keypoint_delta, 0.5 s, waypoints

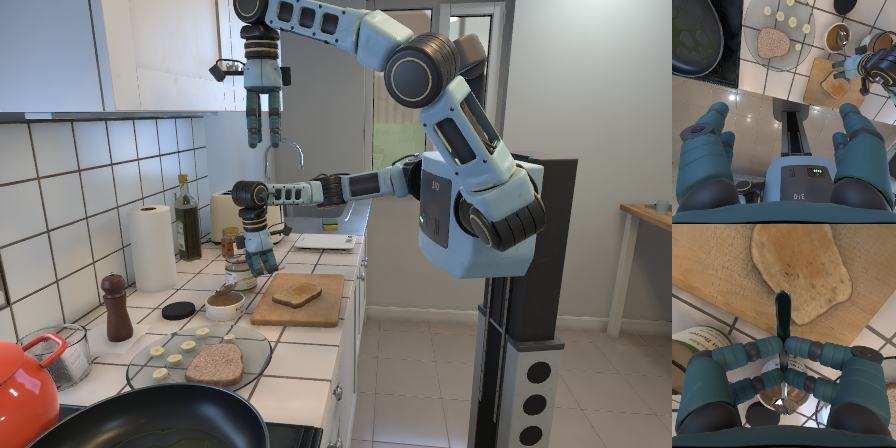R -188 411 1024, 9 99 5, 41 1 -91, 1, tips 19 -9 108, 19 8 108, -19 7 108, -19 -8 108. L -128 46 795, 0 100 0, -11 0 99, 112, tips 19 66 131, 19 -66 131, -19 -66 131, -19 66 131. Base. Camera 489, 0 25 97, 100 0 0

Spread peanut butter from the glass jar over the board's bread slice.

R496524498502500496498500504t500503498i500495497m500495497r500505496 L500500500 B500500500
